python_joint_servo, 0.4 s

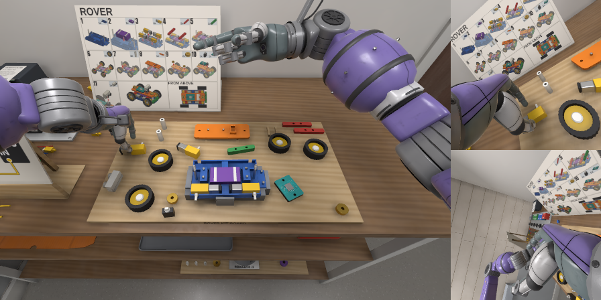R joints 96 25 -51 63 141 -77 37, 542 13 1103, -72 67 20, 59 73 -35, 52, tips 15 1 124, 15 92 125, 7 44 75, -10 41 66. L joints 130 60 -120 114 47 -54 78, 541 247 857, 0 0 -100, -100 -8 0, 18, tips 15 -24 124, 15 -70 125, 6 -44 74, -10 -40 66. Torso joints 381. Base. Head 0 50. Camera 178 0 1255, 64 0 -77, 0 -100 0
right.servo_j([1.672, 0.429, -0.893, 1.097, 2.458, -1.341, 0.653])
right.gripper.move(0.052)
right.move_thumb(0.015, 0.001, 0.124)
right.move_index(0.015, 0.092, 0.125)
right.move_middle(0.007, 0.044, 0.075)
right.move_ring(-0.010, 0.041, 0.066)
left.servo_j([2.272, 1.047, -2.096, 1.987, 0.813, -0.939, 1.356])
left.gripper.move(0.018)
left.move_thumb(0.015, -0.024, 0.124)
left.move_index(0.015, -0.070, 0.125)
left.move_middle(0.006, -0.044, 0.074)
left.move_ring(-0.010, -0.040, 0.066)
torso.move(0.381)
base.move(0.000, 0.000, 0.000)
head.move(0.001, 0.874)

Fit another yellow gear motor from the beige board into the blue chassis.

right.servo_j([1.672, 0.430, -0.893, 1.098, 2.458, -1.341, 0.652])
right.gripper.move(0.051)
right.move_middle(0.007, 0.044, 0.074)
right.move_ring(-0.010, 0.041, 0.065)
left.servo_j([2.208, 1.030, -2.094, 1.963, 0.748, -0.920, 1.406])
left.gripper.move(0.011)
left.move_thumb(0.015, -0.029, 0.124)
left.move_index(0.014, -0.067, 0.125)
